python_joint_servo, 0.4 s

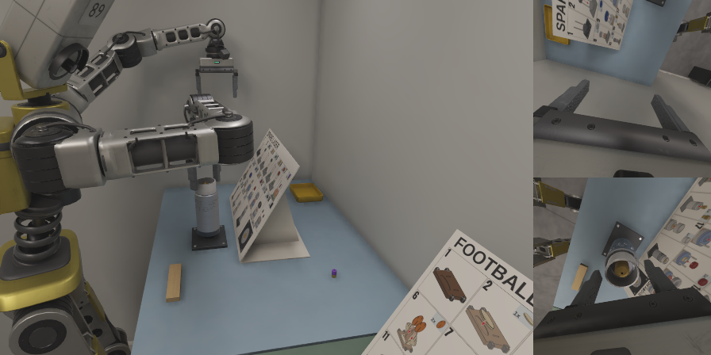R joints 93 16 -87 101 -87 93 -28, 387 -1 1044, 0 0 -100, 92 39 0, 75. L joints 129 25 -128 48 -52 101 -92, 547 281 1241, 0 0 -100, -96 27 0, 110. Torso joints 466. Base. Camera 87 -863 1397, 47 81 -35, 87 -50 1
right.servo_j([1.617, 0.279, -1.516, 1.758, -1.516, 1.629, -0.488])
right.gripper.move(0.075)
left.servo_j([2.252, 0.444, -2.229, 0.837, -0.913, 1.762, -1.597])
left.gripper.move(0.110)
torso.move(0.466)
base.move(0.000, 0.000, 0.000)

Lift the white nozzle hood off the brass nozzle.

right.servo_j([1.595, 0.281, -1.535, 1.761, -1.543, 1.607, -0.488])
